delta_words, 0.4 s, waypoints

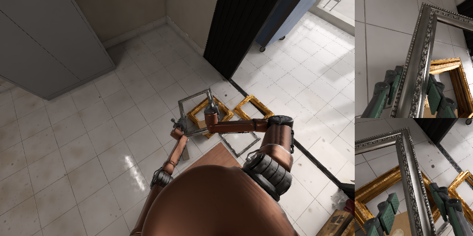R 296 878 443, 30 71 64, 85 -50 15, 60. L 64 1058 408, 25 65 72, 85 -50 15, 44. Camera 1274, 1 93 36, 100 -1 0

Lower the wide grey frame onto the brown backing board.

R right 14 down 25 away 9 tipaway 0 L up 2 tipaway 0 close 9
